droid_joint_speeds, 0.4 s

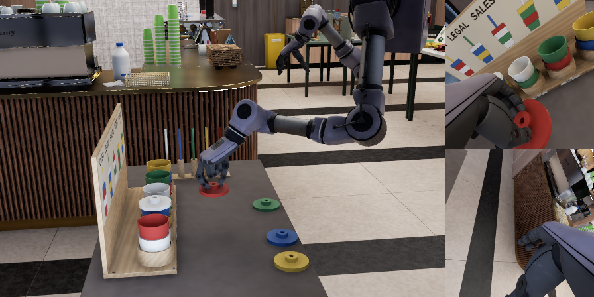R joints 15 32 132 -164 115 -171, 420 -300 335, -12 -29 -95, 99 -8 -10, 96, tips 15 -12 123, 26 105 124, 5 106 125, -16 106 122, -40 102 103. L joints -11 28 105 -1 -67 52, 415 472 129, 0 0 -100, -77 -64 1, 24, tips 15 -27 124, 22 -67 125, 5 -67 125, -12 -42 56, -28 -40 51. Torso joints 594. Base. Camera -201 1726 670, 40 -86 -30, -91 -42 -2

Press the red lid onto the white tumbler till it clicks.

[0.00, 0.00, 0.00, 0.00, 0.00, 0.00, 0.00, 0.000, 0.000, 0.000, 0.000, 0.000, 0.000, 0.000, 0.000, 0.000, 0.000, 0.000, 0.000, 0.000, 0.000, 0.000, 0.70, -0.01, -0.49, 0.16, -0.13, -0.34, 0.90, 0.000, 0.000, 0.000, 0.000, 0.000, 0.000, 0.000, 0.000, 0.000, 0.000, 0.000, 0.000, 0.000, 0.000, 0.000, 0.000, 0.000, 0.000, 0.000]
